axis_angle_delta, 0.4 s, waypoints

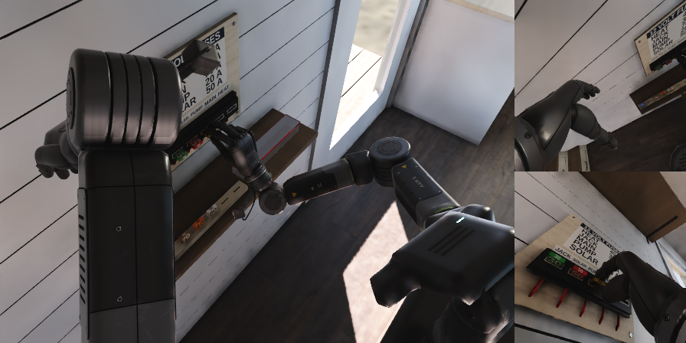R 647 -212 179, 99 -1 11, -11 -4 99, 2, tips 14 39 123, 24 55 125, 7 56 124, -10 43 56, -22 42 51. L 449 149 506, 0 0 -100, -100 0 0, 96, tips 15 12 123, 21 -106 124, 4 -106 125, -13 -107 122, -28 -104 102. Base. Camera 128 289 906, 38 -51 -77, -79 -61 1

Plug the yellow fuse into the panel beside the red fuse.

right position: -0.3 0.0 0.0; rotation: -0.48 0.65 -0.59 0.6; gripper: 0.5; thumb: 0.0 -0.3 0.0; index: 0.0 0.1 0.0; middle: -0.1 0.1 0.0; ring: 0.0 0.0 0.0; little: 0.0 0.0 0.0
left position: 0.4 0.1 -0.2; rotation: -0.46 0.89 0.03 0.1
base: 0.0 0.1 0.0
